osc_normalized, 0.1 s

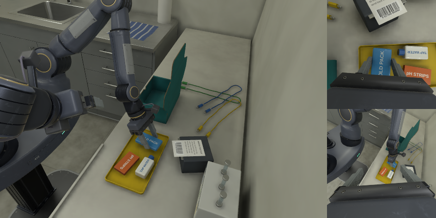R 401 -72 364, -18 71 -68, 83 48 28, 110. L 493 177 39, 45 -6 -89, -12 -99 0, 56. Base. Camera 714 -368 720, -23 72 -66, 93 36 6

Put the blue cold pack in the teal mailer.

[0.000, 0.000, 0.000, 0.000, 0.000, 0.000, -1.00, -0.038, 0.026, 0.102, -0.061, -0.054, -0.028, 0.04, 0.000, 0.000, 0.000]
